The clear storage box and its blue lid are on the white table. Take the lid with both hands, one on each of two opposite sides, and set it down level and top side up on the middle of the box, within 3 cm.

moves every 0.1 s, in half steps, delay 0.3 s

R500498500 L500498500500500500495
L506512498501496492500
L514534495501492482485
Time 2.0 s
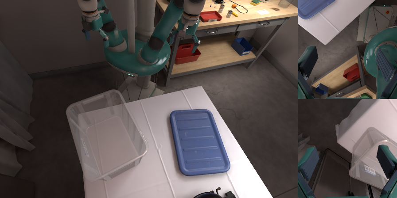C555 R444626419500600500589500454096e431598483 L544615404500600500411500546096e547589468

L523562491502488466500
L533586486503488450478
L539600483502494442500
L543602481502504442484
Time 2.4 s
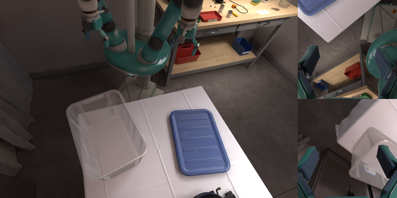C555 R444626419500600500589500454096e431598483 L546621403510600501410508542087e547589469

L543604481504516444500
L543608479505526448482
L541610479507536456500
L541610479510542469492
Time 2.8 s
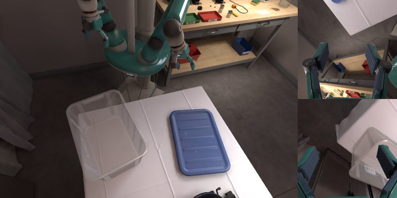C555 R444626419500600500589500454096e431598483 L556647398555584503424548544058e546589465

L537612480513548479500
L535616480515550489500
L531618482516548499500
L529618484520546507500
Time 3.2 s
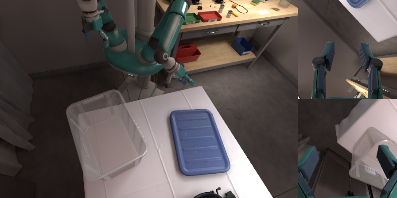C555 R444626419500600500589500454096e431598483 L565672393573567488456560566045e544592456

L527612486521542511500
L523602487519536515500
L517584491515528515500
L514562495511520511500
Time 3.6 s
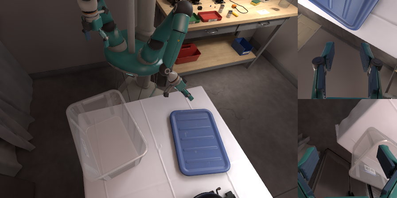C555 R444626419500600500589500454096e431598483 L571695390566571474478551584045e546596448

L508536497508512507500
L504512498
hold
hold
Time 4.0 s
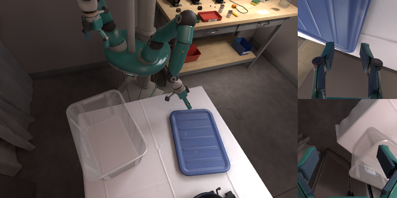C555 R444626419500600500589500454096e431598483 L574712388554579471491539592045e551603440

hold
hold
hold
L500494500
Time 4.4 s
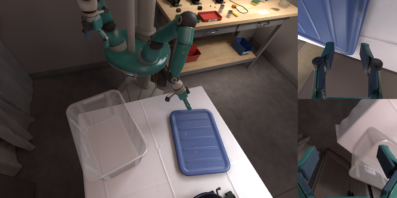C555 R444626419500600500589500454096e431598483 L574713388553580471492539592045e552604439

hold
hold
L502502500
L504526502
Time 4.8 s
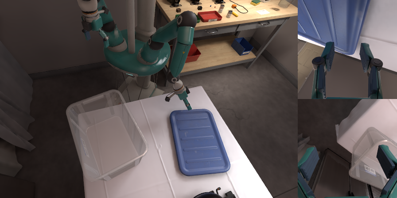C555 R444626419500600500589500454096e431598483 L574713388553580471492539592045e552604439

L506550504
L504552504
L502538502
L500518500
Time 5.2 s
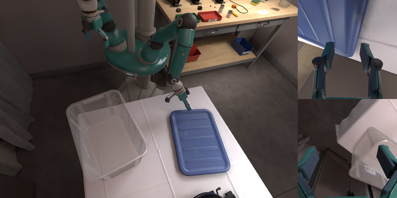C555 R444626419500600500589500454096e431598483 L575719388553580471492539592045e553607435

hold
L500498502
L500498502500500500460
L500498502500500500460
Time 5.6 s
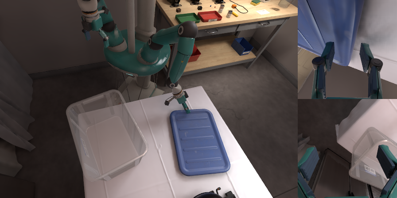C555 R444626419500600500589500454096e431598483 L575724388553580471491539592045e554611431

L500498500500500500460
hold
L500498500500500500462
hold
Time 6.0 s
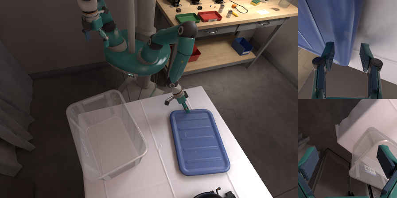C555 R444626419500600500589500454096e431598483 L575724389553580471492539592042e554611431

L500500502
hold
R502498498
hold
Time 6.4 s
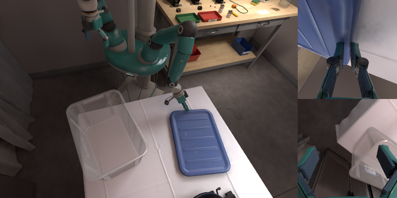C555 R444626420500600500589500454096e431598483 L575723389553579471492539592000e554611432

hold
hold
L504506496500500502540
L504506496500500502540
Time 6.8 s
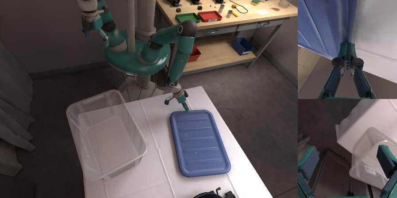C555 R444626420500600500589500454096e431598483 L575723389553579471492539592000e554611432

L502506498500500500540
L502506498500500500540
L502502498500500500534
hold
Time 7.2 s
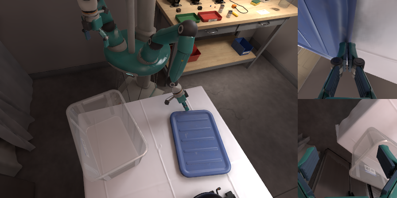C555 R444626420500600500589500454096e431598483 L575723389553580471491539592006e554611432

hold
hold
L500486500
L500466500
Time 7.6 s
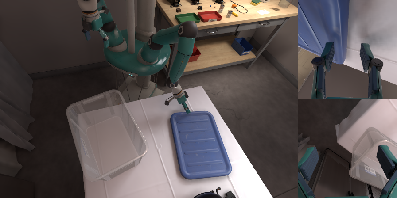C555 R444626419500600500589500454096e431598483 L575724389553580471491539592046e554611431

L500464502
L500480502
hold
hold
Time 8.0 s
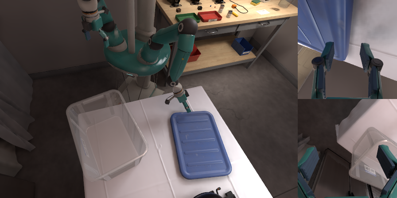C555 R444626419500600500589500454096e431598483 L575719389553580471491539591046e553608435

hold
L507506486
L514518473
L512524477
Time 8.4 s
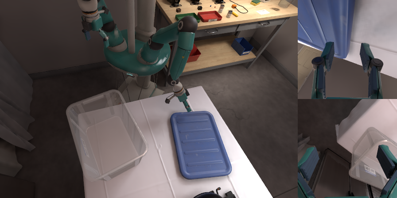C555 R444626419500600500589500454096e431598483 L575719388553580471491539592046e553607435

L507524490
L502512498
hold
L500498500500500500500
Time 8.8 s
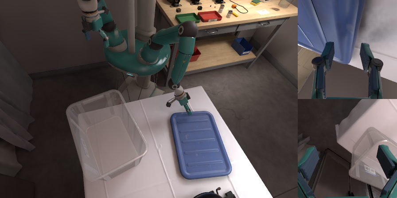C555 R444626419500600500589500454096e431598483 L577723384553580471491539592046e554611432

L500498502500500500460
L500498502500500500460
L500496500500500500460
hold
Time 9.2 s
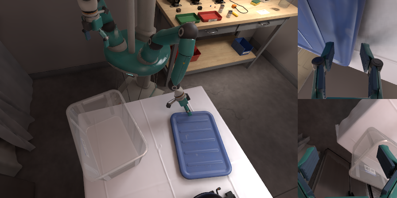C555 R444626419500600500589500454096e431598483 L577725384553580471491539592046e555613430

L500498500500500500462
hold
hold
hold
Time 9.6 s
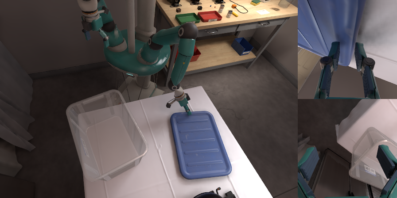C555 R444626419500600500589500454096e431598483 L577724384553580471491539592023e555613430

hold
hold
hold
hold
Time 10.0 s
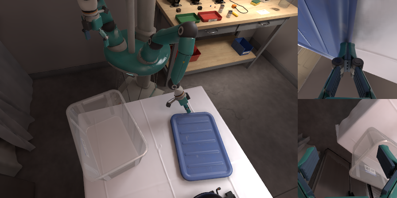C555 R444626420500600500589500454096e431598483 L577723384553579471491539591000e554612431

hold
L502492500
L502478500502500500539
L500472496
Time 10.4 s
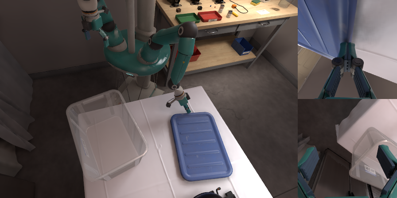C555 R444626420500600500589500454096e431598483 L577723384553579471491539591000e554612431

L501476490
L503488488
L501498488
hold
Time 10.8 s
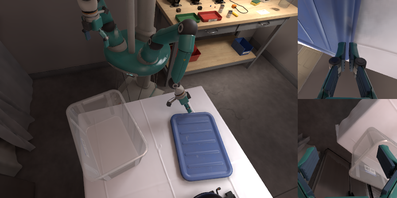C555 R444626420500600500589500454096e431598483 L577719384553580471491539592011e554610433

L500498498
hold
hold
hold
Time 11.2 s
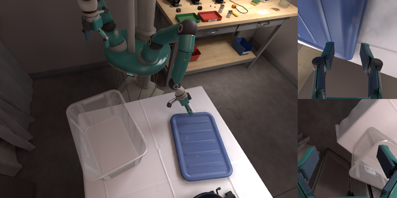C555 R444626419500600500589500454096e431598483 L577719382553580472491539592045e553610433

hold
L500498502
hold
hold
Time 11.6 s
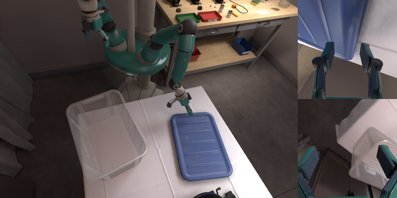C555 R444626419500600500589500454096e431598483 L578719381553580472491539592045e553610433

L500514500
L500530500
L500532500
L500524500
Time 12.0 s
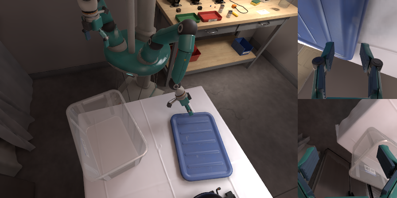C555 R444626420500600500589500454096e431598483 L577720382553580472491539592045e554611432

L502510500
L502500500
L502498500498500500460
L500498502498500500460
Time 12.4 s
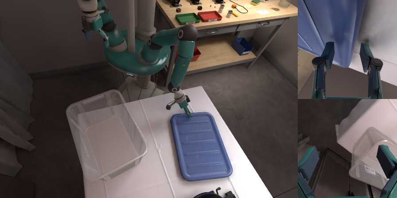C555 R444626419500600500589500454096e431598483 L577726381553580472491539592045e554615428

L500498502500500502460
hold
L500498500500498500500
hold
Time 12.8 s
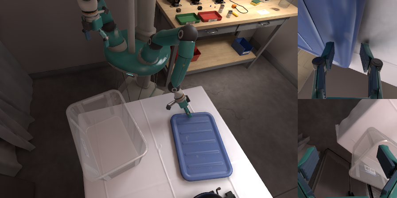C555 R444626419500600500589500454096e431598483 L577726382553579471491539592045e554615428

hold
L502498500500502500460
L502500504500500500468
hold
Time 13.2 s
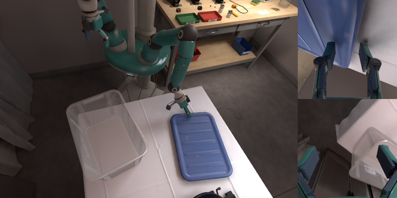C555 R444626419500600500589500454096e431598483 L577726381553580472490539592037e554615428

hold
hold
L485500509502496500500
L467498520502494500500
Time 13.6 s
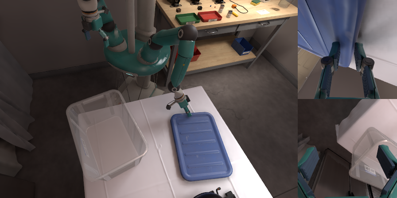C555 R444626419500600500589500454096e431598483 L577725381553579471491540591025e554614429

L446498533500492502500
L431498540500488502500
L427498541498486500500
L427498539498488500500
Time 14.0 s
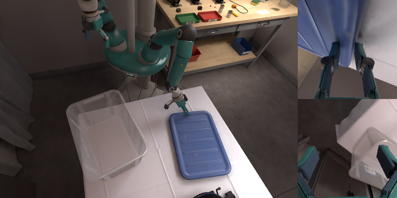C555 R444626419500600500589500454096e431598483 L571725385554580474487538591025e551613428

L427498539500488500500
L427498541500488500500
L427498539498488502500
L427498539498486500500
